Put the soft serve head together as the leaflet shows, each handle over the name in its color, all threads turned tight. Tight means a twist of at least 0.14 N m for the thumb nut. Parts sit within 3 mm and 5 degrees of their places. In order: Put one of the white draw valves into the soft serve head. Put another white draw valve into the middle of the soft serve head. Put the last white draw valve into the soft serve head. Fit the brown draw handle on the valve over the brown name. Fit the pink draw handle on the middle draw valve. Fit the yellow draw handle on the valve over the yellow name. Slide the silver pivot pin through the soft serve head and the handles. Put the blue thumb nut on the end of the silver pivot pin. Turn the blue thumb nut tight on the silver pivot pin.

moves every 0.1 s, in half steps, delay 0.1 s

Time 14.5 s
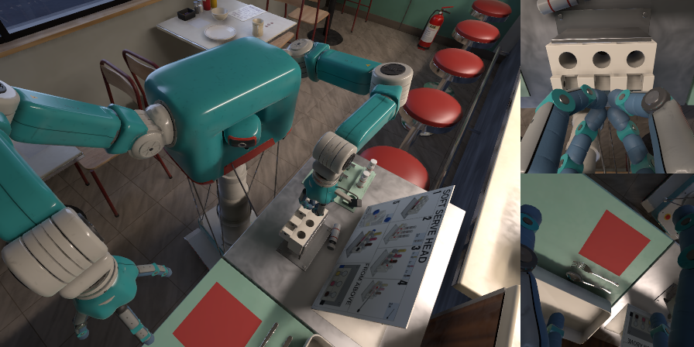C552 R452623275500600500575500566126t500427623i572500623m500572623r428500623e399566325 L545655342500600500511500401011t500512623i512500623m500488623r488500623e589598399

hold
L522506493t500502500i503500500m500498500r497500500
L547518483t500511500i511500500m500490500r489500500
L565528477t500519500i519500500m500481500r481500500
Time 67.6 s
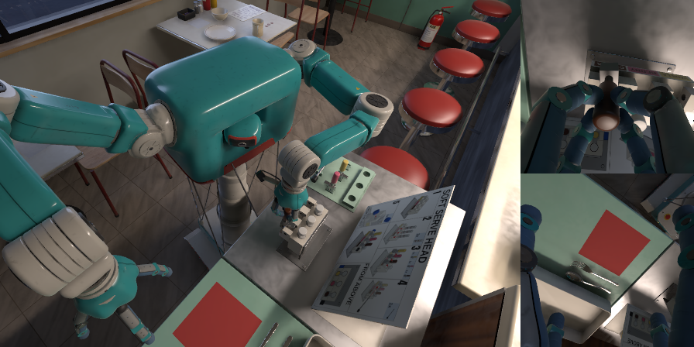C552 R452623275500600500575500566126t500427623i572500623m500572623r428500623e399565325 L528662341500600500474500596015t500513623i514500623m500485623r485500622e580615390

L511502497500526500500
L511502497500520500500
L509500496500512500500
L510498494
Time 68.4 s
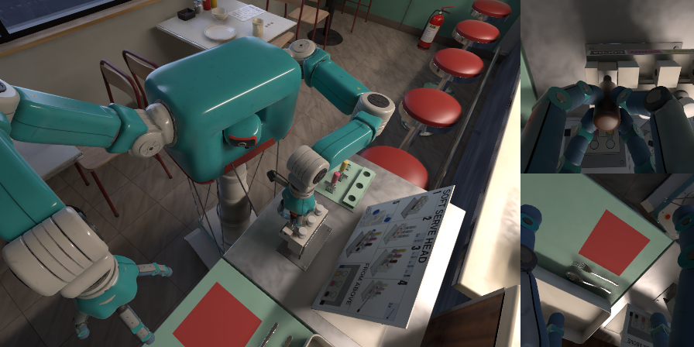C552 R452623275500600500575500566126t500427623i572500623m500572623r428500623e399565325 L532663338500600500489500599015t500513623i514500623m500485623r485500622e581616391

Lt500488493i487500493m499518490r512500494
Lt500487493i485500492m499519489r514500493
Lt500486492i484500491m499521488r516500492
Lm499521487r517500491
Lt500488494i486500493m499518490r514500493
Lt500495498i495500498m500507497r505500498
Lt500501500i501500500m500499500r499500500
L500498502t500502500i502500500m500498500r498500500
L500496502t500503500i503500500m500497500r497500500
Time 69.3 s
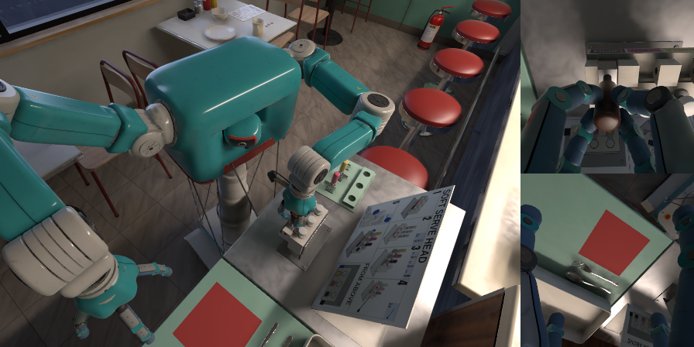C552 R452623275500600500575500566126t500427623i572500623m500572623r428500623e399565325 L533663338500600500489500599017t500514623i515500623m500484624r484500623e581616391

L500476502t500504500i504500500m500496500r496500500
L501452504t500512500i512500500m500489500r489500500
L521452532500488500500t500519500i519500500m500482500r481500500
L545466561500472500500t500519500i519500500m500482500r481500500
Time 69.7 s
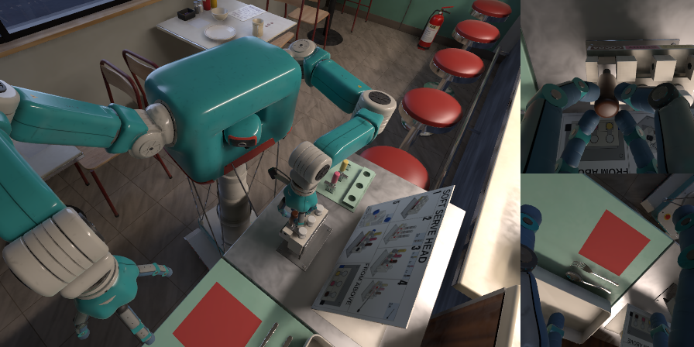C552 R452623275500600500575500566126t500427623i572500623m500572623r428500623e399565325 L533657339500600500488500599031t500522623i521500623m500477623r477500623e583612393

L554492567500442500500i514500500r487500500
L547510559500414500500
L539520551500398500500
L537522548500394500500e546522546
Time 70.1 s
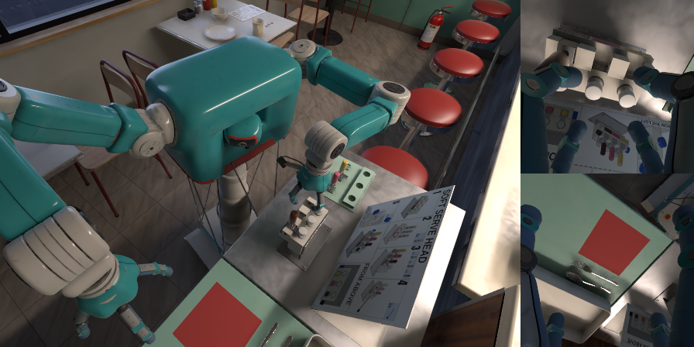C552 R452623275500600500575500566126t500427623i572500623m500572623r428500623e399565325 L544657352500600500443500582062t500538623i538500623m500462624r462500623e596613403

L539522549500396502500
L539522549500396502500
L537522548502394500500
L537522548502394500500
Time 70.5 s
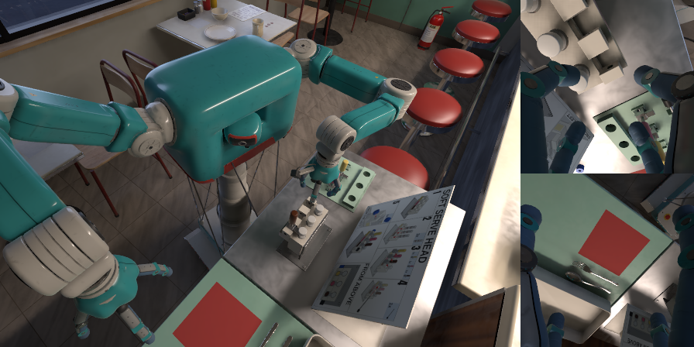C552 R452623275500600500575500566126t500427623i572500623m500572623r428500623e399565325 L552662363500600499402500518063t500538623i538500623m500462624r462500623e605617413

L537522548500396500500
L539520549500396500500
L539520549502394500500
L539520549500396500500
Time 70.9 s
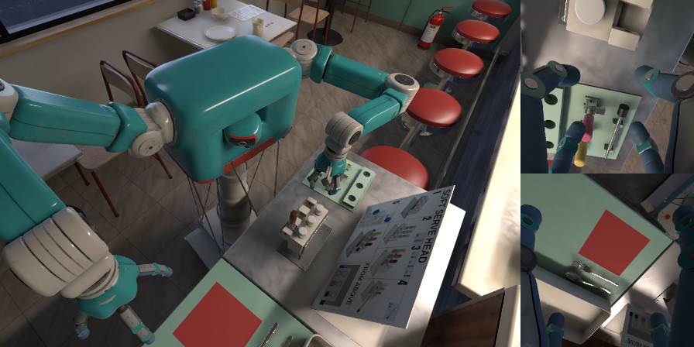C552 R452623275500600500575500566126t500427623i572500623m500572623r428500623e399565325 L561667373500600500417500444063t500538623i538500623m500462624r462500623e612620426

L538522546500404500500
L536522546500410502500
L536522546500420502500
L536524546500432500500
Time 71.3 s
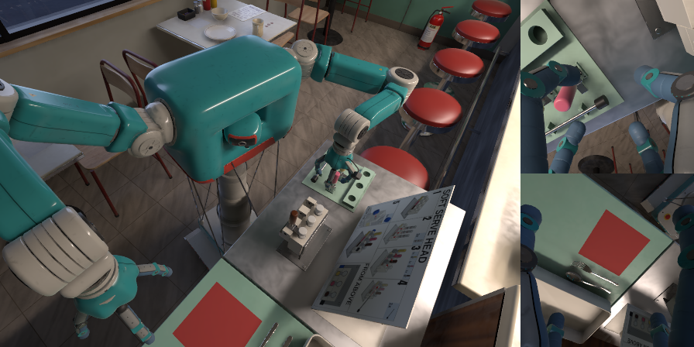C552 R452623275500600500575500566126t500427623i572500623m500572623r428500623e399565325 L569672383500600499472499404063t500538623i538500623m500462624r462500623e617623439

L531522541502446500500
L527518533502458500500
L518512525500470500500
L512508517500480500500
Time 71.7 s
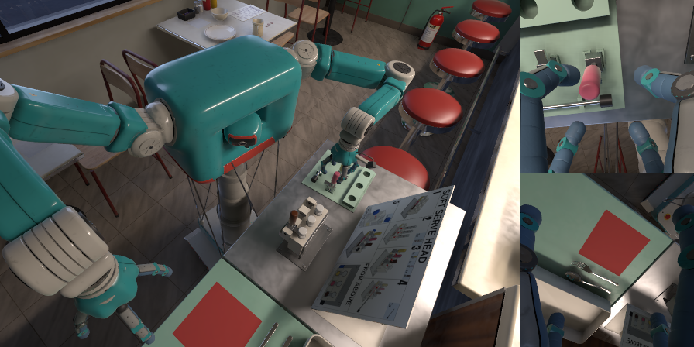C552 R452623275500600500575500566126t500427623i572500623m500572623r428500623e399565325 L575677391500600500509500400063t500538623i538500623m500462624r462500623e618624450

L506502508500490500500
hold
L500498500
hold
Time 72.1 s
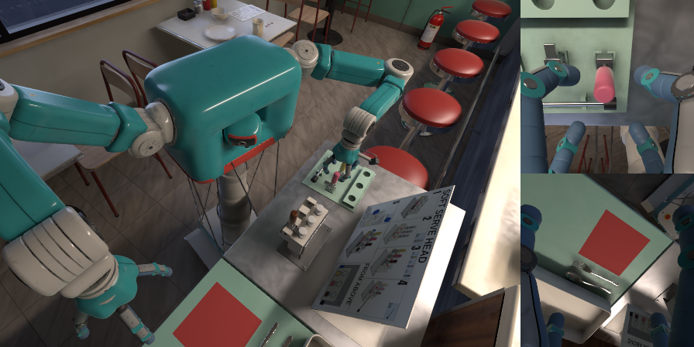C552 R452623275500600500575500566126t500427623i572500623m500572623r428500623e399565325 L577678393500600500516500401063t500538623i538500623m500462624r462500623e618624451

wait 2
L501514502500498498500t500492500i493500500m500508500r507500500
L505528503500496498500t500487500i488500500m500513500r512500500
L503532503502496500500t500487500i488500500
L501528502t500487499i488500500m500513499r512500500
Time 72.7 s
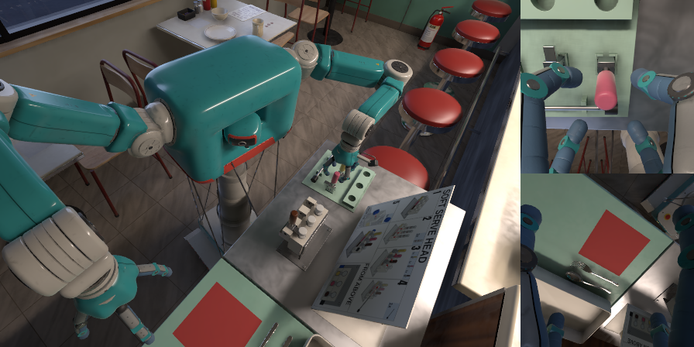C552 R452623275500600500575500566126t500427623i572500623m500572623r428500623e399565325 L577682393501600500518500402047t500530624i532500623m500469624r468500623e618627452

L500520500t500487499i488500500m500513499r512500500
L498510500t500488500i488500500m500513500r512500500
Lt500496500i489500500m500508500r511500500
Lt500496500i494500500m500505500r505500500
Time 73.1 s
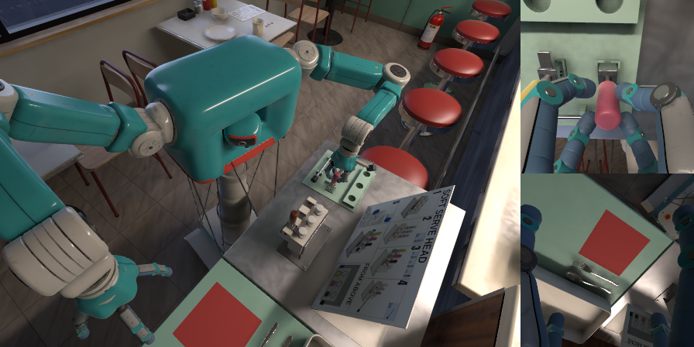C552 R452623275500600500575500566126t500427623i572500623m500572623r428500623e399565325 L577686393500600501518501402019t500515623i519500623m500482624r481500623e618629452

Lt500499499i499500499m500502499r501500499
Lt500490495i489500493m500514493r512500493
Lt500483490i478500486m500524485r523500486
L500494502t500485492i482500489m500522487r520500489
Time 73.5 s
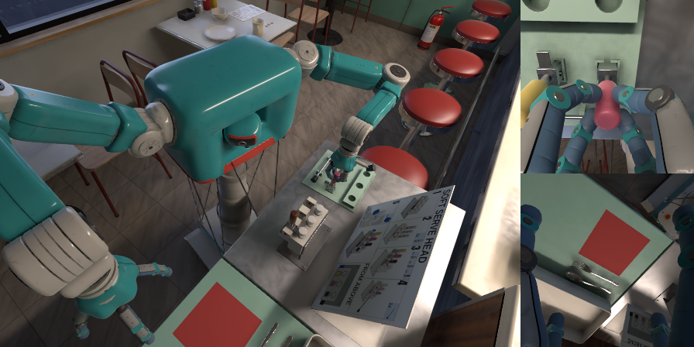C552 R452623275500600500575500566126t500427623i572500623m500572623r428500623e399565325 L577686393500600501518501402016t500514623i514500622m500485623r484500623e618629452

L494476499498508500500t500485492i482500490m500522487r520500489
L487456495498522500500i481500489m500523486r521500488
L469452484500552500500
L452454476500580500500t500484491i480500488m500524485r522500487e494474441
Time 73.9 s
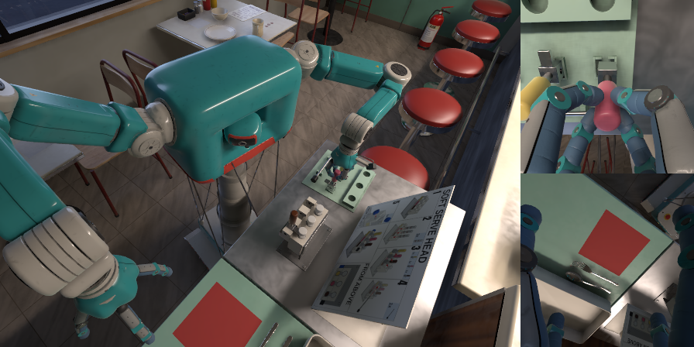C552 R452623275500600500575500566126t500427623i572500623m500572623r428500623e399565325 L576681392500600500506500400015t500513622i513500621m500485623r485500622e618626448

L444454470500594500500t500482489i478500486m500526483r524500485
L442454469500598500500t500480487i476500483m500529480r527500482
L442454469498602500500i475500483m500530479r528500481
L441456471498600500500
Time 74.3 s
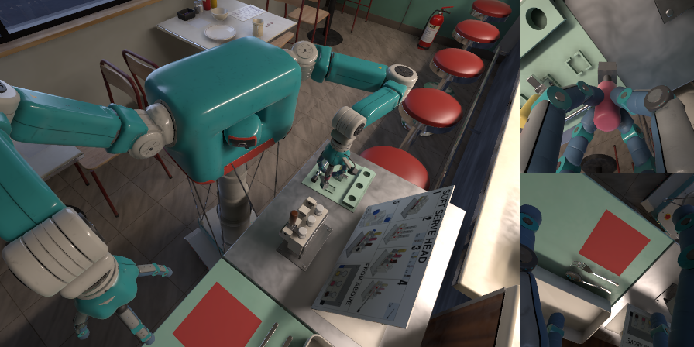C552 R452623275500600500575500566126t500427623i572500623m500572623r428500623e399565325 L564672385500600500441500420014t500513622i513500621m500485623r485500622e615621433

L441456471500600500500
L442458467500600500500
L446464462500600500500
L449474455500600500500
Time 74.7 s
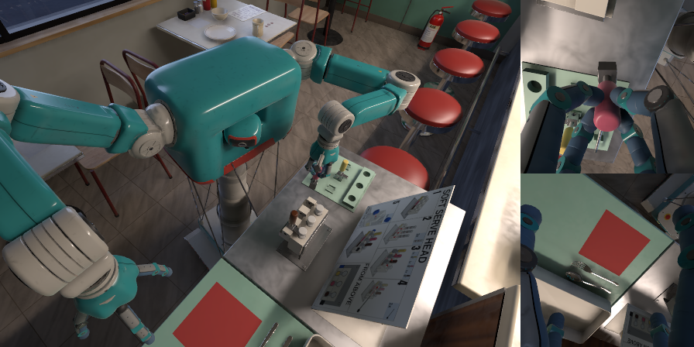C552 R452623275500600500575500566126t500427623i572500623m500572623r428500623e399565325 L551663378500600500402500481014t500513622i513500621m500485623r485500622e608617418

L452486445498602500500
L455494441498598500500
L461496443498592500500
L465498448500584500500
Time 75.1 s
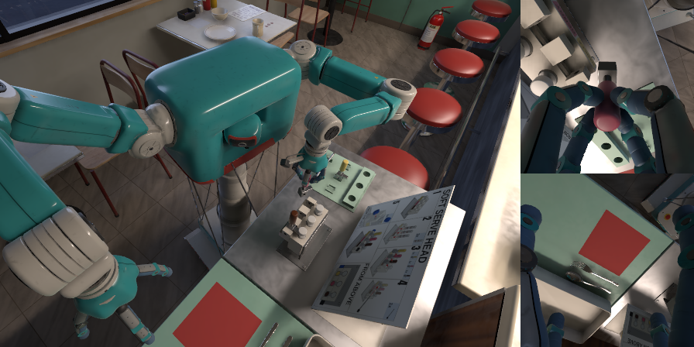C552 R452623275500600500575500566126t500427623i572500623m500572623r428500623e399565325 L542661366500600500414500551014t500513622i513500621m500485623r485500622e599616406

L470498454500572500500
L473498460499562498500
L477498469498550500500
L483498477500540500500
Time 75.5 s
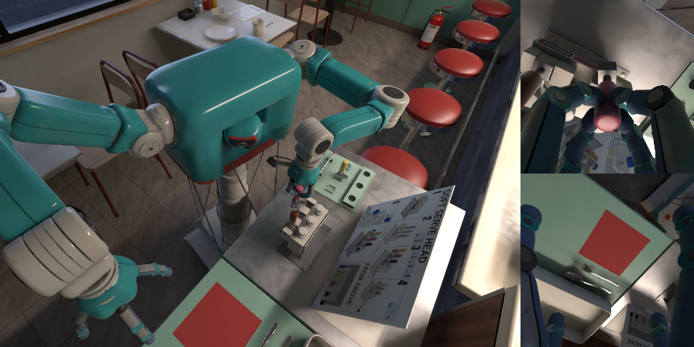C552 R452623275500600500575500566126t500427623i572500623m500572623r428500623e399565325 L535661356500600500450500587014t500513622i513500621m500485623r485500622e592616399

L489498485500526500500
L492498490498516500500
L495496497498508500500
L498496500
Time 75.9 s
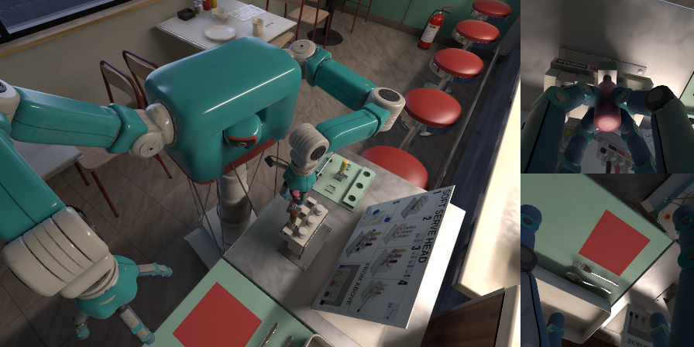C552 R452623275500600500575500566126t500427623i572500623m500572623r428500623e399565325 L533661353500600500466501594014t500513622i513500621m500485623r485500622e590616397

Li476500484r527500482
hold
hold
L502500499500500498500
L505502495501500496500
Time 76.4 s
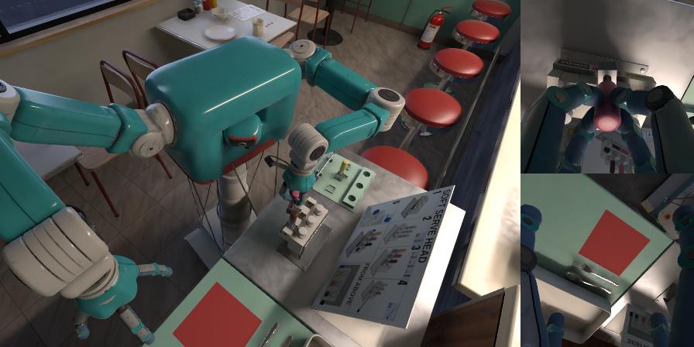C552 R452623275500600500575500566126t500427623i572500623m500572623r428500623e399566325 L534661353501600500467501594014t500513622i513500621m500485623r485500622e589616397

L505504495501500496500
L505502497
L501500496
L499498496
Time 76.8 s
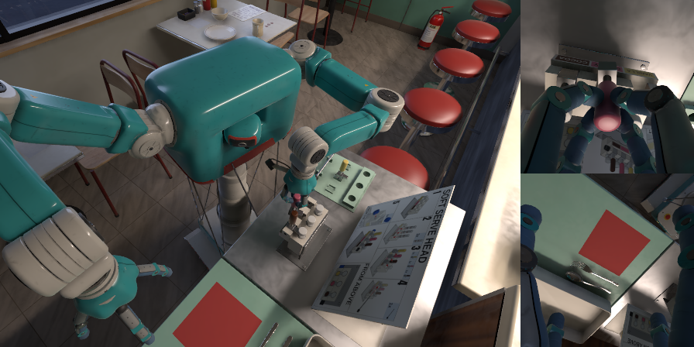C552 R452623275500600500575500566126t500427623i572500623m500572623r428500623e399566325 L535662351502600500467501594014t500513622i513500621m500485623r485500622e589616396

L501498496
L505498497500504500500
L509500498500516500500
L511500497500526500500
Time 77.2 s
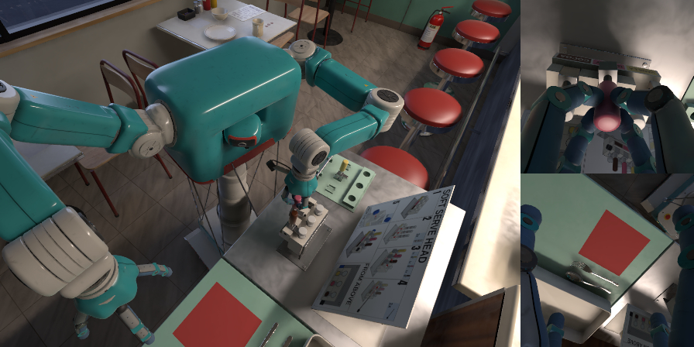C552 R452623275500600500575500566126t500427623i572500623m500572623r428500623e399566325 L536663351502600500472501596014t500513622i513500621m500485623r485500622e589616397

L511502497498526500500
L509502496498520500500
L509500496500512500500
L510498494
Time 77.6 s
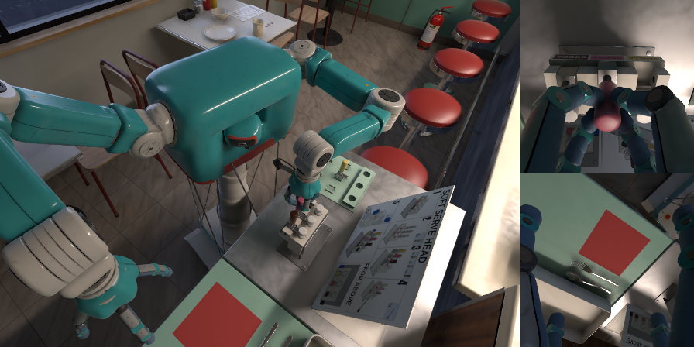C552 R452623275500600500575500566126t500427623i572500623m500572623r428500623e399566325 L538663349502600499486501599014t500513622i513500621m500485623r485500622e590616397

L508498494
L508498494i476501485m501530478r527501481
hold
hold
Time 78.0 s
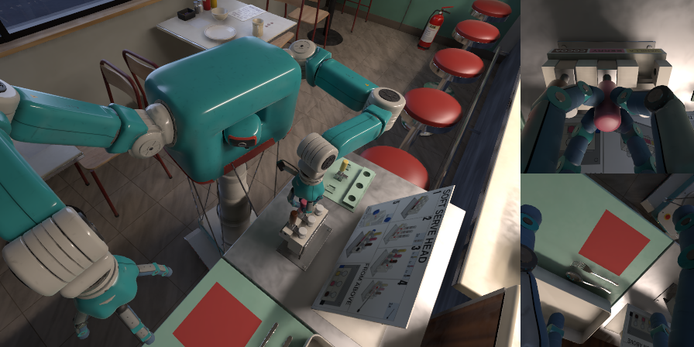C552 R452623275500600500575500566126t500427623i572500623m500572623r428500623e399565325 L540663348502600500486501599014t500513622i513500621m500485623r485500622e590616398

L500500500
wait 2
Lt500484491i482501490m501524485r522501487
L500498502t500494497i493500497m500509496r508500496
Lt500501500i501500500m500499500r499500500
L500494500t500502500i502500500m500498500r498500500
L500474500t500503500i503500500m500497500r497500500
L504452507t500504500i504500500m500497500r497500500
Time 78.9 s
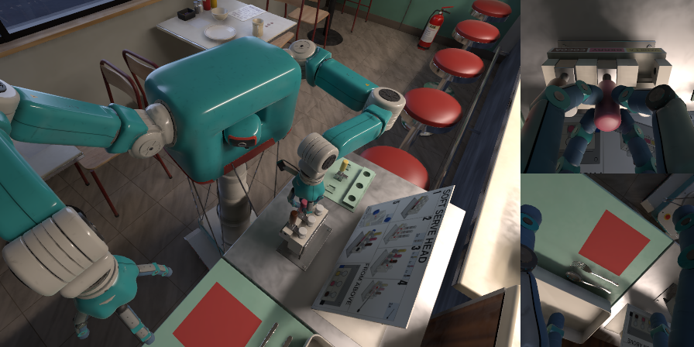C552 R452623275500600500575500566126t500427623i572500623m500572623r428500623e399566325 L540663348502600500486501599019t500515623i515500622m500483623r483500623e590615398

L527452540t500513500i513500501m500488500r488500500
L554472573t500521500i521500501m500481500r480500500
L572502592t500519500i520500501m500481500
L577526595t500512500m500487500
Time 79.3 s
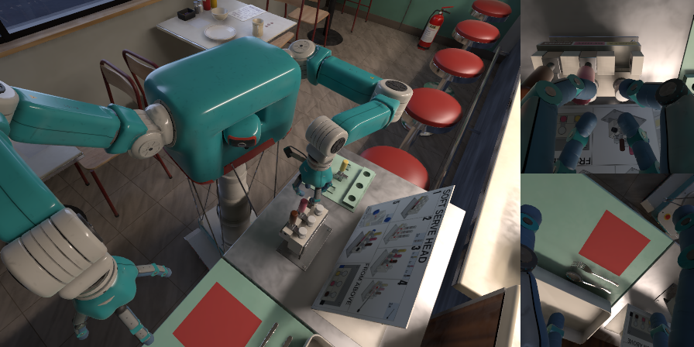C552 R452623275500600500575500566126t500427623i572500623m500572623r428500623e399565325 L548655358502600499486501599046t500530623i529500623m500471623r470500623e601613409

L577538595501498502500r494500500
L575538595
L577538597
L575538595500498502500
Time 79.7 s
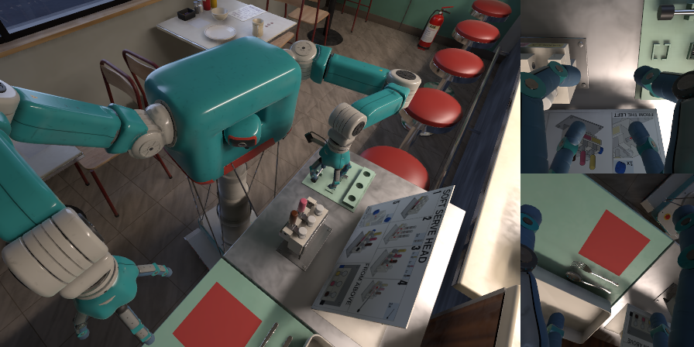C552 R452623275500600500575500566126t500427623i572500623m500572623r428500623e399566325 L564664379501600499486501599063t500538623i538500623m500462623r462500623e615619433

L571538590
L564534582
L557530570
L548528557
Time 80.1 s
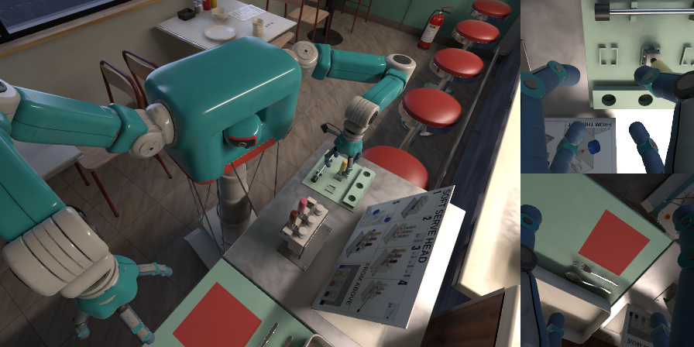C552 R452623275500600500575500566126t500427623i572500623m500572623r428500623e399566325 L579672397500600499485501599063t500538623i538500623m500462623r462500623e619620460

L536524546
L528520536
L520514526
L511508515
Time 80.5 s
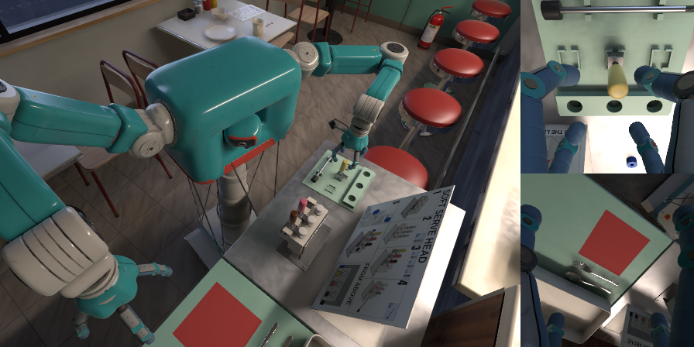C552 R452623275500600500575500566126t500427623i572500623m500572623r428500623e399566325 L587677407500600499485501599063t500538623i538500623m500462623r462500623e618619472

L504502507
L501498502500498500500
hold
hold
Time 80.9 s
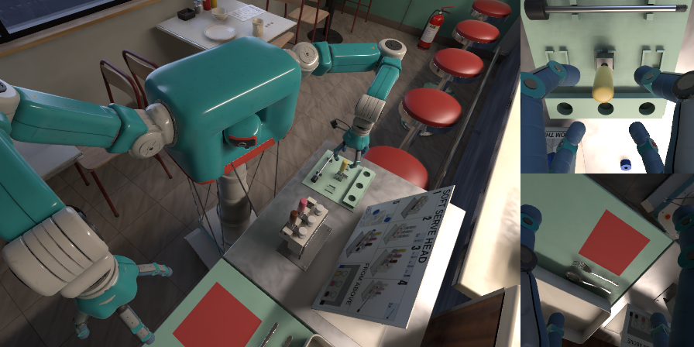C552 R452623275500600500575500566126t500427623i572500623m500572623r428500623e399566325 L588678408500600499484501599063t500538623i538500623m500462623r462500623e618619474

L494514499502498500500t500492500i492500500m500509500r508500500
L491530496t500488500i488500500m500512500r512500500
L495534497t500488500i488500500m500512500
L498528500t500488500i488500500m500513500r512500500
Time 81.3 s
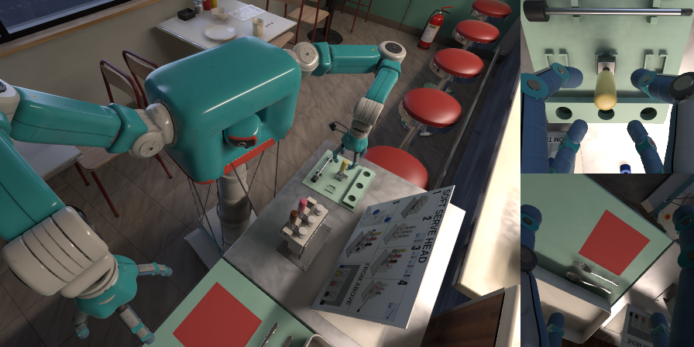C552 R452623275500600500575500566126t500427623i572500623m500572623r428500623e399566325 L587682407500600500483500599048t500530623i531500623m500469623r469500623e618623472

L500518502t500488500i488500500m500513500r511500500
L498510501t500488500i488500500m500513500r511500500
Lt500494500i489500500m500506500r511500500
Lt500495500i494500499m500506499r505500500
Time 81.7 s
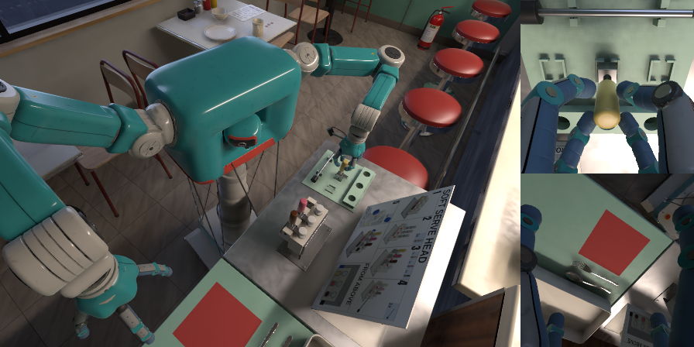C552 R452623275500600500575500566126t500427623i572500623m500572623r428500623e399566325 L587686407500600500483500599020t500516623i519500624m500482624r481500623e618624472

Lt500499500i496500499m500502499r505500500
Lt500492496i489500494m500514493r511500494
Lt500485491i479500487m500523486r521500487
L498494500500498500500
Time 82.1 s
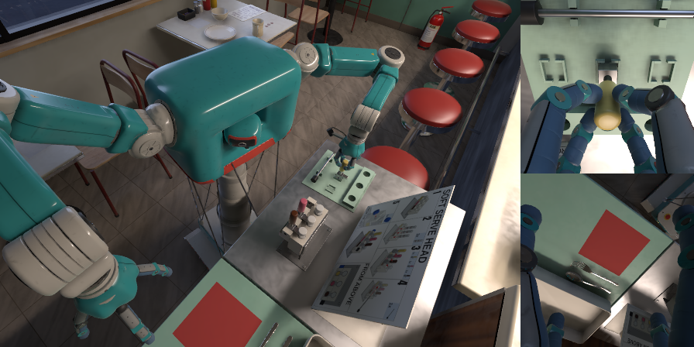C552 R452623275500600500575500566126t500427623i572500623m500572623r428500623e399566325 L587686407500600500483500599016t500514623i514500623m500485623r484500623e618624472

L493476496i482500489m500520488r518500489
L481456487t500487493
L453448464500496500500i481500489m500521488r519500489
L426448442500492500500t500485491i480500487m500523486r521500487e506500394
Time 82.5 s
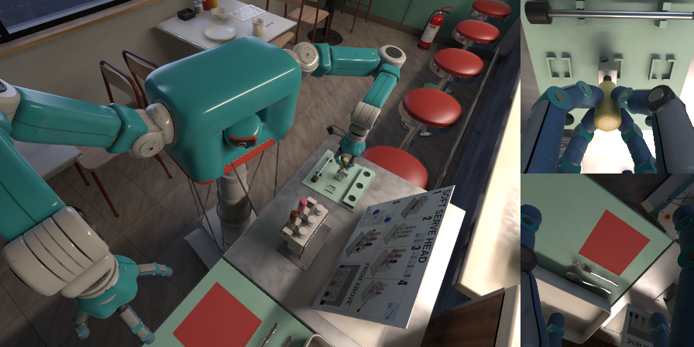C552 R452623275500600500575500566126t500427623i572500623m500572623r428500623e399565325 L584681405500600500482500598015t500514622i513500622m500485623r485500622e619623465

L412446431500492500500t500483490i477500485m500526484r524500485
L409446428500492500500t500481488i475500483m500528481r526500482
L408448430500492500500i474500482m500529480r527500481
L409448428500492500500
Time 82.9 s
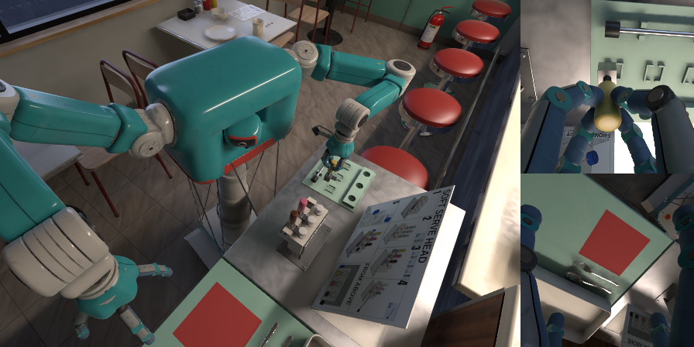C552 R452623275500600500575500566126t500427623i572500623m500572623r428500623e399565325 L565670390500600500476500597014t500513622i513500622m500486622r485500622e616622436

L417456428500492500500
L427466430498492500500
L442478436498494500500t500480487i473500482r527500481
L453486441498494500500
